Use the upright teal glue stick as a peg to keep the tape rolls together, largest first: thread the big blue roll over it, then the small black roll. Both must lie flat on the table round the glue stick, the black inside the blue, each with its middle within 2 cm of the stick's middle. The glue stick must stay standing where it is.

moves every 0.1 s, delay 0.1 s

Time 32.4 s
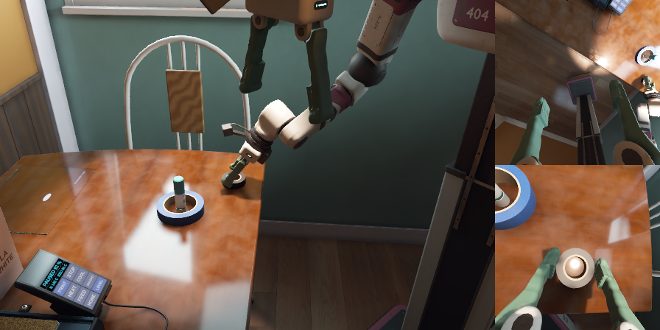C533 R487662489448584514525500597059e569590496 L510558364500600500435500576100e567520361

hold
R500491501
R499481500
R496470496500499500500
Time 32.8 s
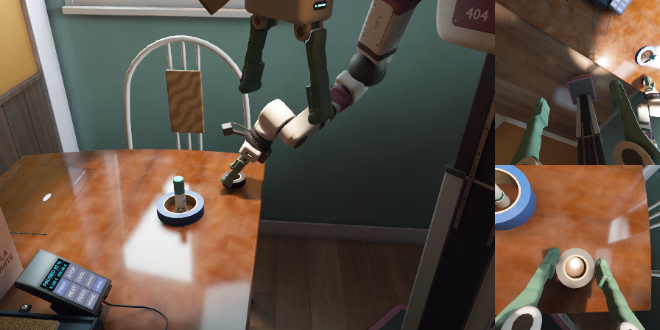C533 R487660490448584514525500597059e570589497 L509558364500600500435500576100e567520361

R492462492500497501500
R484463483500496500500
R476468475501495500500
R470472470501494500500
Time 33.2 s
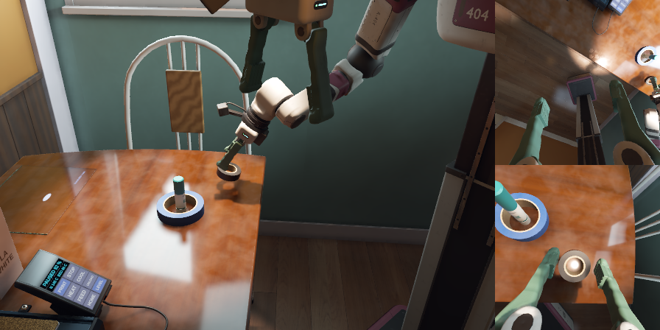C533 R483645486447584511522500598060e568587502 L510558364500600500435500576100e567520361

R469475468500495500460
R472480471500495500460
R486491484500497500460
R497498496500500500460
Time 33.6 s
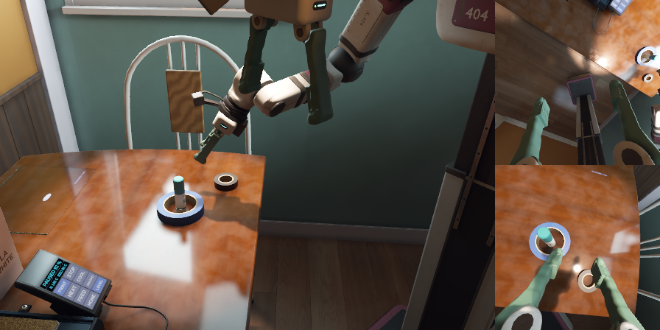C533 R470635472446584508513500599049e555587495 L509558364500600500435500576100e567520361

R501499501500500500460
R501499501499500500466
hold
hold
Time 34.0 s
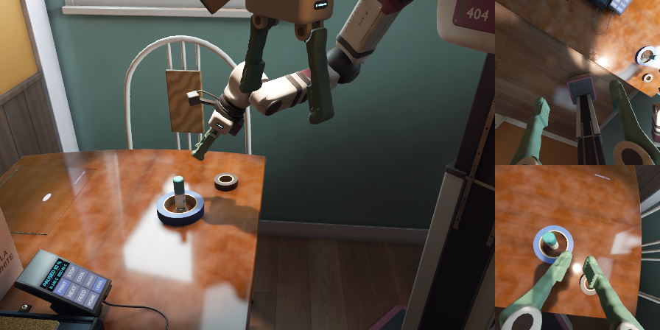C533 R470634471446584507513500599017e554587495 L510558364500600500435500576100e567520361

hold
R504507505500501500540
R510516512500502500540
R515526520500503500540
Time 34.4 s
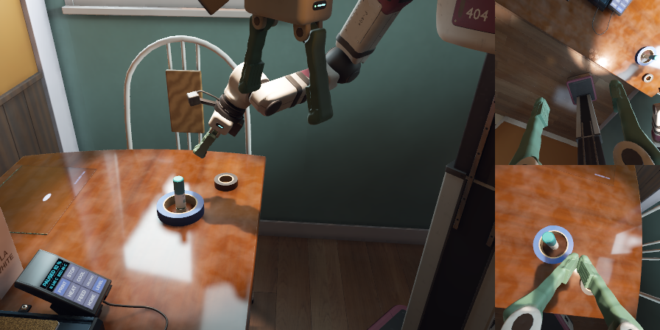C533 R470635472446584507514500599000e555587495 L509558364500600500435500576100e567520361

R519534525500503500540
R520534525500503500540
R518530522500503500540
R512521516500503501540
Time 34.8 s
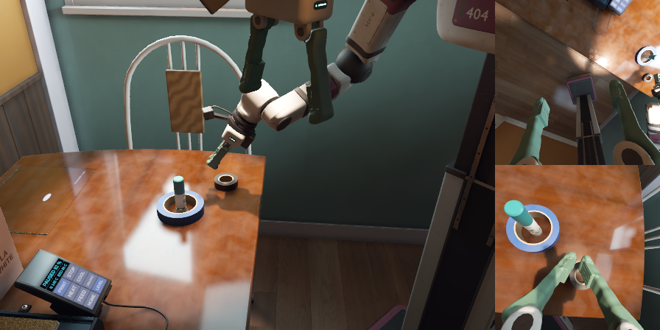C533 R478649482447584510518500598011e562588497 L509558364500600500435500576100e567520361

R508513510500502500540
R504507505500501500540
R502503502500500500540 L500500500
hold
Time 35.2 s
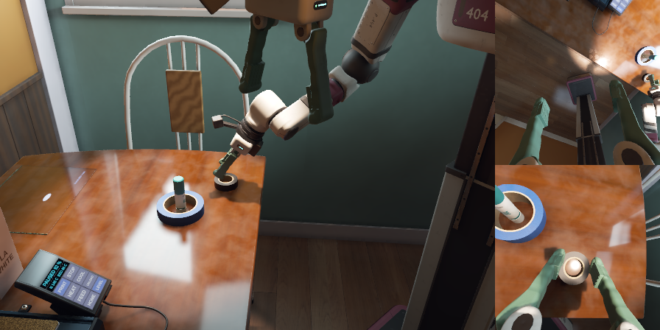C533 R481655487447584511521500598047e566589497 L509558364500600500435500576100e567520361

hold
hold
hold
R501507499
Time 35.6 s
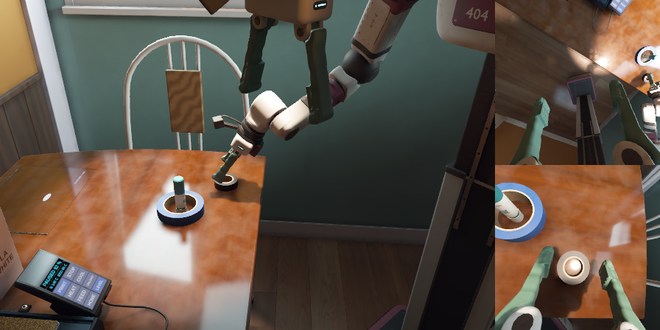C533 R482656487447584511521500598078e566589498 L509558364500600500435500576100e567520361

R502513498500501500472
R501514498
R501512499
hold
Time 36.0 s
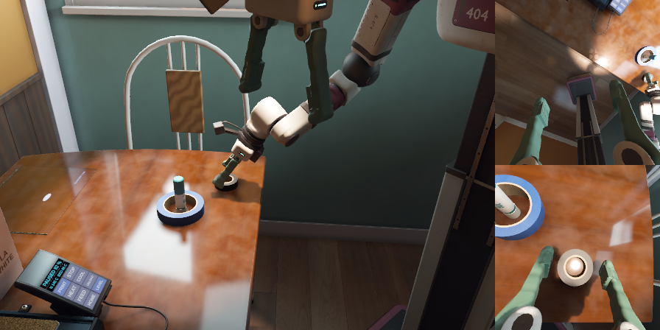C533 R482660487447584512522500598078e565590495 L509558364500600500435500576100e567520361

R500501500
hold
hold
hold
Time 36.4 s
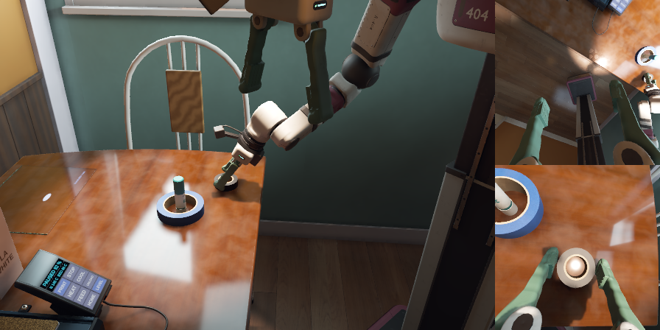C533 R482662487447584512522500598060e565590494 L509558364500600500435500576100e567520361

hold
hold
R500492500
R500482500
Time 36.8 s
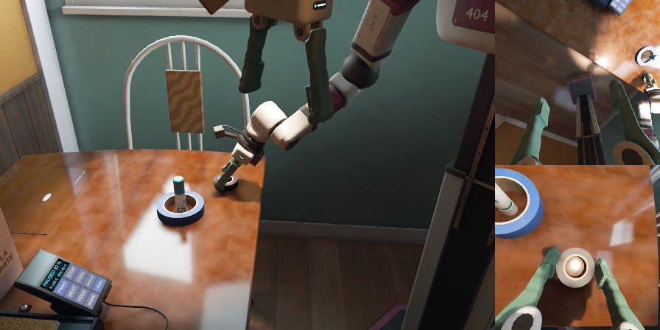C533 R482662487447584512522500598059e565590494 L509558364500600500435500576100e567520361

R498471497500499500500
R495464493500497500500
R488463486500496500500
R481466479500496500500
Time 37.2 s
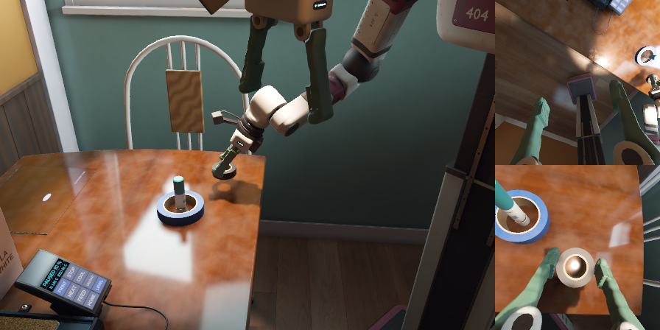C533 R481650485447584510520500598059e566588499 L509558364500600500435500576100e567520361

R476469473501495500500
R474473470501495500500
R473478468500496500500
R472482467500496500500
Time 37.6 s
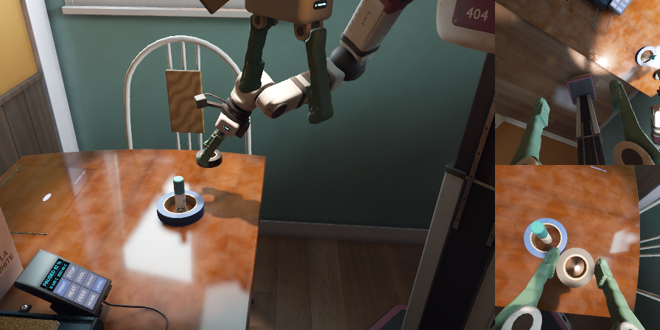C533 R472636474446584507513500599059e556587497 L509558364500600500435500576100e567520361

R473489468500496500500
R476497471500496500500
R482502479500497501500
R489504487499498501500
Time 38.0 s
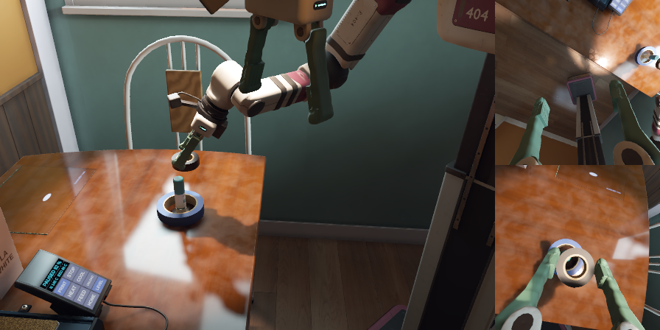C533 R460632460446584504507499600059e544588485 L509558364500600500435500576100e567520361

R496505494
R500505499
R501504500
R500503500
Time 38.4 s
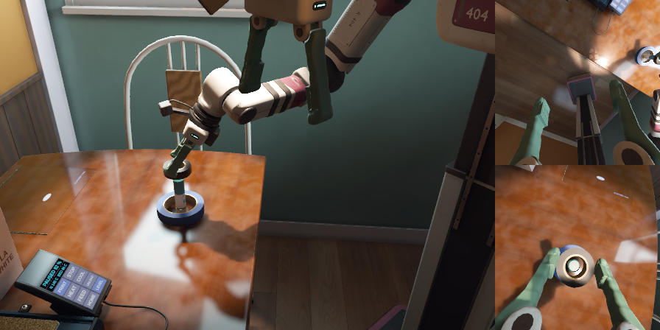C533 R457634457446584503505500600059e542588481 L509558364500600500435500576100e567520361

hold
R500500500
hold
hold
